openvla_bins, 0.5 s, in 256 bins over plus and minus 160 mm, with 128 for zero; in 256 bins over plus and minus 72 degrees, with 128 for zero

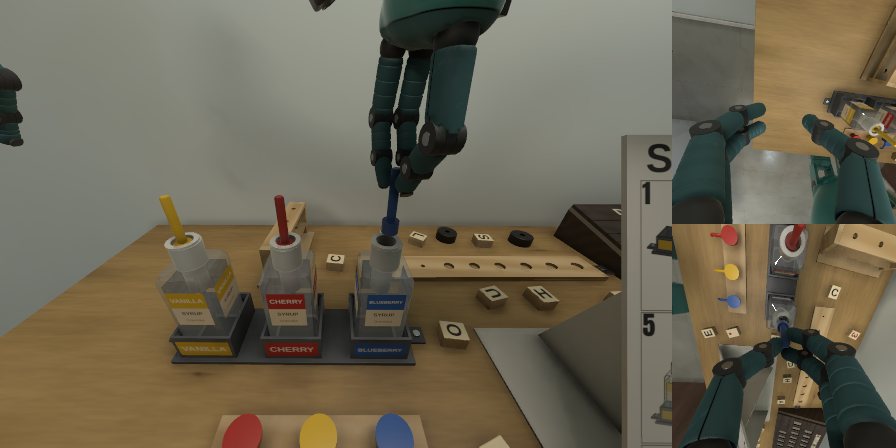R 58 -44 193, -1 83 56, -17 -55 82, 0, tips 0 -8 145, 12 10 147, -12 4 145. L -367 -95 225, 0 87 50, 100 -4 7, 40, tips 0 29 145, 12 -28 147, -12 -28 146. Base. Head 0 30. Camera 288, 0 -87 -50

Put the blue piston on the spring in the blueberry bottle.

128 145 138 128 126 129 1 128 128 128 128 128 128 128 128 128 128 128 128 128 128 128 82 128 128 128 128 128 128 128 128 128 128 128 128 128 128
